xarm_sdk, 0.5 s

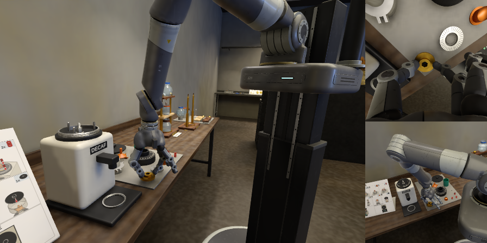R 448 -242 43, -1 -7 -100, -100 7 0, 32, tips 0 -29 176, 30 99 174, 0 27 178, -30 99 174. Base. Camera 712 381 388, -54 -81 -21, -84 55 3
arm.set_servo_cartesian([448.1, -241.8, 43.4, 179.9, -4.1, -94.3])
arm.set_gripper_position(180)
arm.move_thumb(0.0, -29.0, 175.9)
arm.move_index(30.3, 99.1, 174.4)
arm.move_middle(0.0, 26.5, 178.1)
arm.move_ring(-30.3, 99.1, 174.4)
base.move(0.0, 0.0, 0.0)

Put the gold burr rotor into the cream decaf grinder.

arm.set_servo_cartesian([481.2, -212.1, 150.5, 180.0, -4.1, -62.8])
arm.set_gripper_position(98)
arm.move_thumb(0.0, -6.2, 167.0)
arm.move_index(30.3, 94.2, 176.8)
arm.move_middle(0.0, -7.5, 163.0)
arm.move_ring(-30.3, 94.2, 176.8)
base.move(0.1, 0.0, 0.0)
